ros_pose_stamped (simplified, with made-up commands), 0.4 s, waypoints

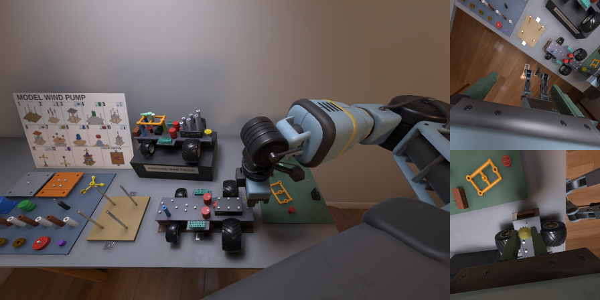R 372 -169 131, 0 0 -100, -95 32 0, 25. L 367 225 464, 0 0 -100, 0 -100 0, 110. Base. Head -20 45. Camera 189 -27 536, 67 -24 -71, -34 -94 0
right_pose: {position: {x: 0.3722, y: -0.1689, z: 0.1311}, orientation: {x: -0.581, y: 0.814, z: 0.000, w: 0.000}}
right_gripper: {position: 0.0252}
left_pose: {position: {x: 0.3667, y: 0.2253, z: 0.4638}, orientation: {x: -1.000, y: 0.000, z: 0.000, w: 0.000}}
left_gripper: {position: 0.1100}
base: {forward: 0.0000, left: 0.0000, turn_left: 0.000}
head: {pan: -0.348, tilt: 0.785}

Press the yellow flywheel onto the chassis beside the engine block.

right_pose: {position: {x: 0.3693, y: -0.1644, z: 0.1099}, orientation: {x: -0.585, y: 0.811, z: 0.003, w: 0.004}}
right_gripper: {position: 0.0008}
left_pose: {position: {x: 0.3668, y: 0.2249, z: 0.4639}, orientation: {x: -1.000, y: 0.000, z: 0.000, w: 0.000}}
